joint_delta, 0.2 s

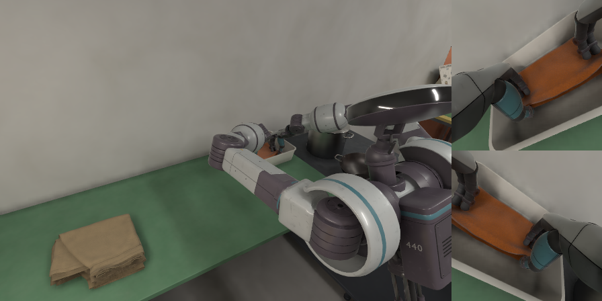R joints 122 46 -121 79 69 -36 50, 900 -342 40, -2 0 -100, 100 1 -2, 33, tips 21 31 153, 30 85 154, 6 85 154. L joints 113 7 -107 67 57 -59 76, 897 -138 40, -3 0 -100, -100 -1 3, 33, tips 21 -31 153, 30 -85 154, 6 -85 154. Torso joints 439. Base. Camera -217 710 962, 72 -45 -53, -51 -86 3

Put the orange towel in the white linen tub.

R503497500497520488483505t501498500i500502500m500502500 L501499504497512495490505t500502500i500498500m500498500 B500500500
